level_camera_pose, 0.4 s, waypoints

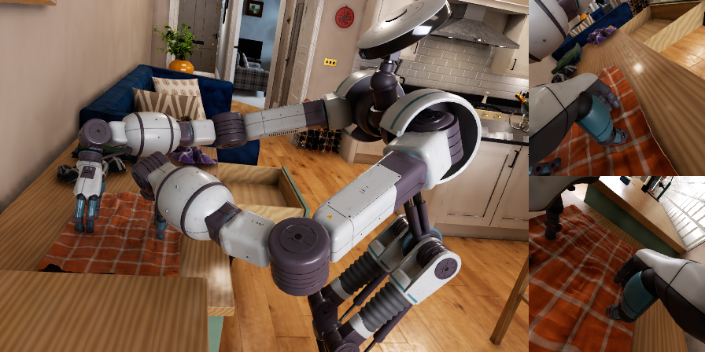R -416 595 1011, -1 100 1, 13 2 -99, 55, tips 22 20 153, 30 96 155, 6 96 155. L -217 595 1029, 1 100 1, 15 1 -99, 55, tips 21 -20 153, 30 -96 155, 6 -96 155. Base. Camera 1436, 5 35 93, 99 -15 0
R396649503499600501513502401055t500500500i500500500m500500500 L446649507501600501515501401055t500500500i500500500m500500500 B500500500

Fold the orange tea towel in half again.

R396650503499600501513502401056i500501500 L446650507501600501515501401056
